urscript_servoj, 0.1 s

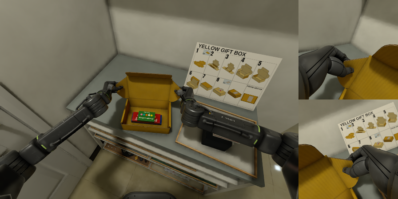R joints 43 44 -73 113 -13 -69 155, 575 -134 938, 70 52 -50, 60 -80 1, 0, tips 13 33 104, 18 44 105, 4 44 104, -11 43 102, -23 44 92. L joints 27 40 -45 107 -3 -47 125, 602 145 938, 57 -65 -51, -75 -66 -1, 0, tips 13 -34 104, 18 -44 105, 3 -44 105, -11 -44 103, -23 -44 92. Torso joints 756. Base. Camera 130 0 1421, 63 0 -78, 0 -100 0
servoj([0.7570, 0.7664, -1.2677, 1.9672, -0.2257, -1.2091, 2.7031]) # right
rq_move(255) # right
set_thumb([0.013, 0.033, 0.104]) # right
set_index([0.018, 0.044, 0.105]) # right
set_middle([0.004, 0.044, 0.104]) # right
set_ring([-0.011, 0.043, 0.102]) # right
set_little([-0.023, 0.044, 0.092]) # right
servoj([0.4703, 0.6949, -0.7854, 1.8600, -0.0440, -0.8288, 2.1888]) # left
rq_move(255) # left
set_thumb([0.013, -0.034, 0.104]) # left
set_index([0.018, -0.044, 0.105]) # left
set_middle([0.003, -0.044, 0.105]) # left
set_ring([-0.011, -0.044, 0.103]) # left
set_little([-0.023, -0.044, 0.092]) # left
set_torso([0.756])
set_base([0.000, 0.000, 0.0000])

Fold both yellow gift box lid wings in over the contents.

servoj([0.5659, 0.5413, -1.0987, 1.9456, -0.4398, -1.4451, 2.6287]) # right
set_thumb([0.015, 0.049, 0.097]) # right
set_index([0.017, 0.036, 0.102]) # right
set_middle([0.004, 0.040, 0.103]) # right
set_ring([-0.010, 0.040, 0.101]) # right
set_little([-0.023, 0.041, 0.091]) # right
servoj([0.3696, 0.5337, -0.7583, 1.9169, -0.3465, -1.0628, 2.3187]) # left
set_thumb([0.015, -0.052, 0.096]) # left
set_index([0.017, -0.037, 0.102]) # left
set_middle([0.004, -0.041, 0.103]) # left
set_ring([-0.010, -0.039, 0.101]) # left
set_little([-0.023, -0.042, 0.092]) # left
set_base([0.000, 0.000, 0.0001])
